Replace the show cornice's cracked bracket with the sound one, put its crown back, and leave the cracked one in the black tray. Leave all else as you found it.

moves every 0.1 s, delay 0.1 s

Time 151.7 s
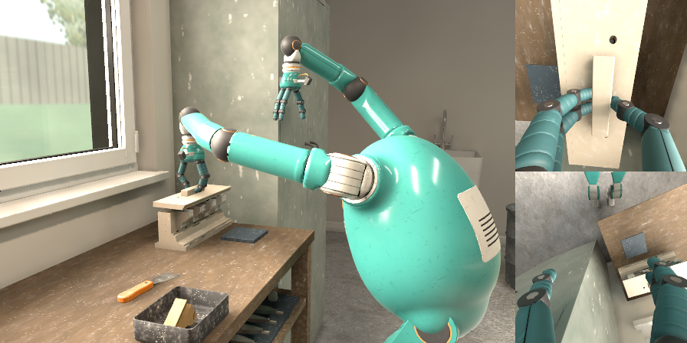C508 R529513655500600500437500422126t500425646i512574647m488574647e591489679 L447571633502600498407503538019t500519644i512483646m488483647e479530570

L501503499
L500503500
hold
L501499500
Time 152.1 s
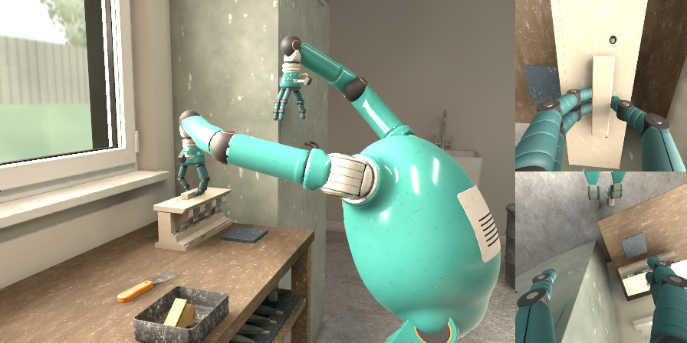C508 R529513655500600500437500422126t500425646i512574647m488574647e591489679 L447573633502600498407503538019t500519644i512483646m488483646e479531569

Lt500469484i500528486m500528486
hold
hold
L500497500
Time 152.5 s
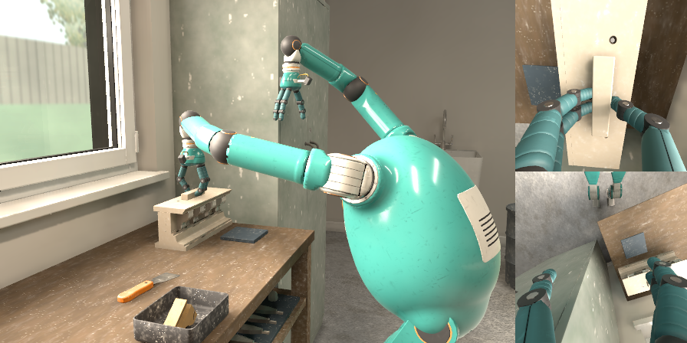C508 R529513655500600500437500422126t500425646i512574647m488574647e591489679 L447573633502600498407503538019t500519644i512483646m488483646e479531569

hold
hold
hold
L501500500501500500500t500480492i500517493m500518493
L501501500t500497499i500503499m500503499
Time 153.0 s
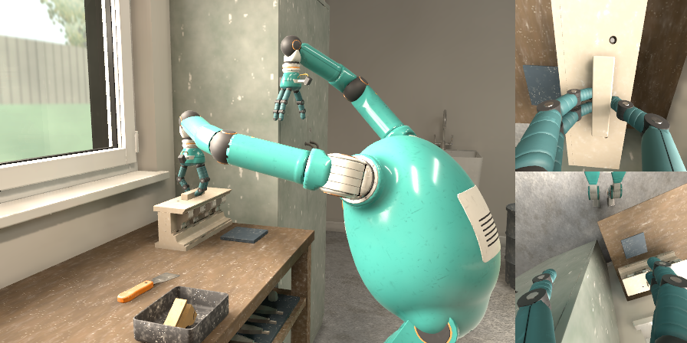C508 R529513655500600500437500422126t500425646i512574647m488574647e591489679 L447573633502600498407503538019t500519644i512483646m488483646e479531570

Lt500501500i500499500m500499500
Lt500502500i500497500m500497500
L501501500499500500500t500502500i500496500m500496500
L501500500t500505500i500493500m500492500
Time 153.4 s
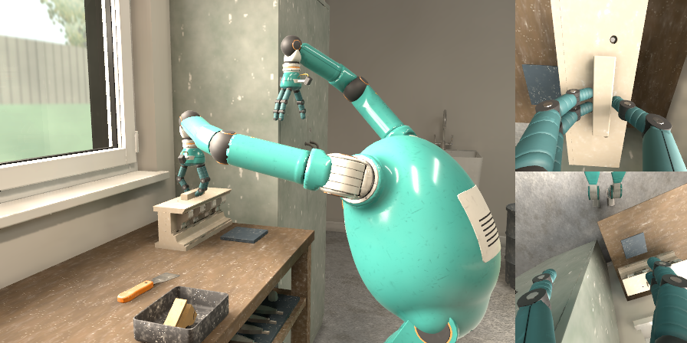C508 R530513655500600500437500422126t500425646i512574647m488574647e591489679 L447573633502600499407503538024t500522645i512481647m488481647e479531569

L500493500t500511500i500489500m500489500
L500484499t500511500
L502476497t500505500
L505473493
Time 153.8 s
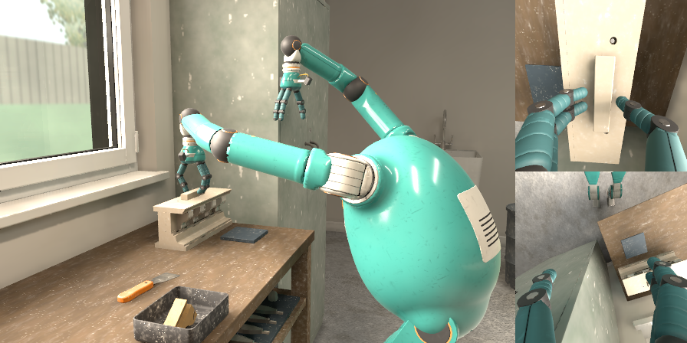C508 R530513655500600500437500422126t500425646i512574647m488574647e591489679 L447570633502600498407503538044t500532645i512471647m488471647e479529570

L510474485t500498500e498483482
Re500500500 L515478477t500499500e497479469
L517480473e498479465
L517482474e499485468
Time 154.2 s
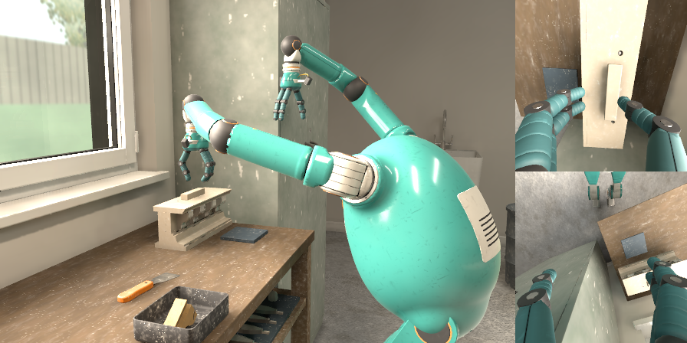C508 R530513655500600499437500422126t500425646i512574647m488574647e591489679 L451559627502600498407502538046t500532645i512469647m488469647e479522562

L514485479e501487475
L510490485e502489483
L505494492e502493491
L502498498
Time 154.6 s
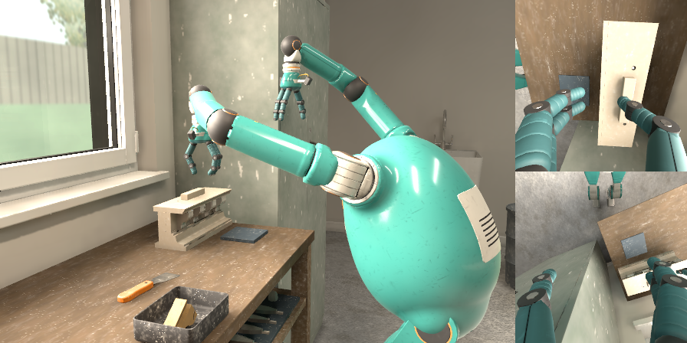C508 R530513655500600499437500422126t500425646i512574647m488574647e591489679 L457553617502600498407502538046t500532645i512469647m488469647e479516551

hold
hold
hold
hold
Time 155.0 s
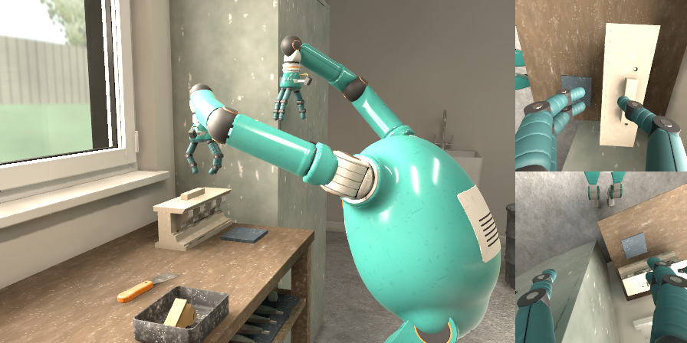C508 R530513655500600499437500422126t500425646i512574647m488574647e591489679 L458552617502600498407503538046t500532645i512469647m488469647e479515550

hold
hold
hold
hold
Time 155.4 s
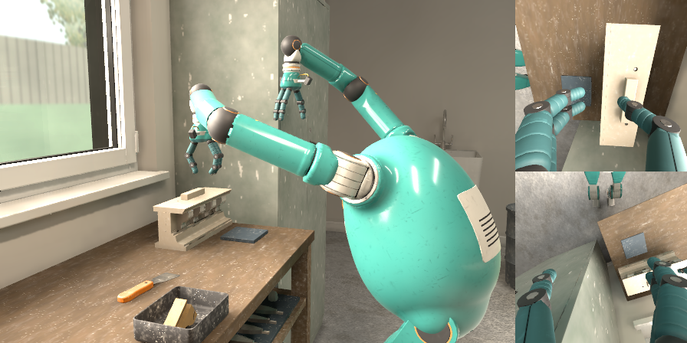C508 R530513655500600500437500422126t500425646i512574647m488574647e591489679 L458552617502600498407503538046t500532645i512469647m488469647e479515550

hold
hold
hold
hold
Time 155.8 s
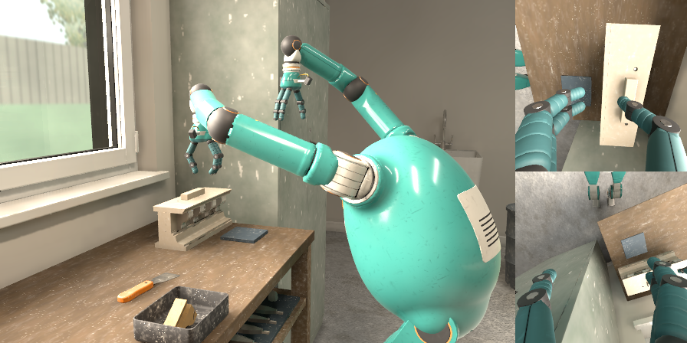C508 R530513655500600500437500422126t500425646i512574647m488574647e591489679 L458552617502600498407503538046t500532645i512469647m488469647e479515550

done
